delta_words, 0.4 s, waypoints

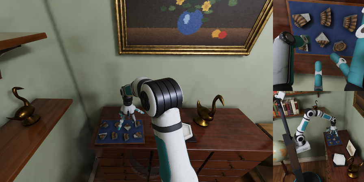R -57 654 586, 1 100 -1, -66 1 75, 60, tips 0 -40 147, 113 -37 129, 22 30 147, -22 30 147, -113 -37 129. Base. Camera 813, 0 56 83, 100 0 0

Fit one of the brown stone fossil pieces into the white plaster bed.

R left 129 down 50 away 29 cw 28 tipleft 1 close 3t500503500i500500499m499499500r500500499l501500501 B500500500
